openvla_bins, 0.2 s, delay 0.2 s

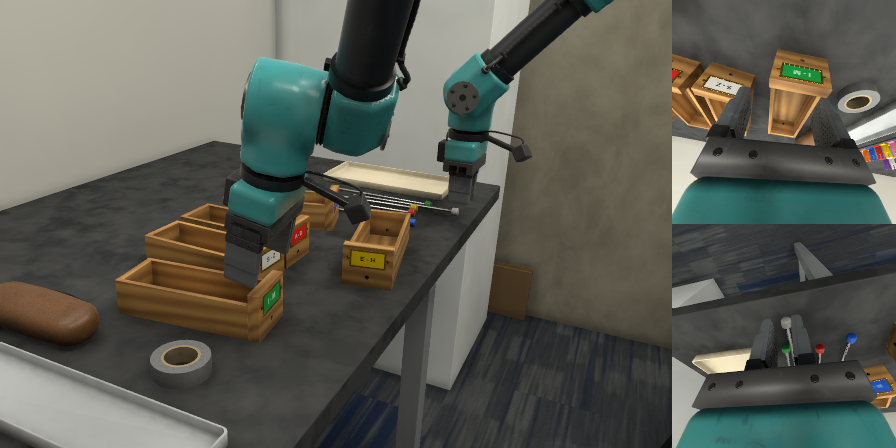R 227 -54 1098, -3 94 35, -44 30 -84, 20. L -91 37 714, -20 85 49, -35 40 -85, 75. Camera 1163, 3 -93 -36

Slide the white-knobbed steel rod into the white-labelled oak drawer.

128 128 128 128 130 129 54 125 118 154 124 133 135 203
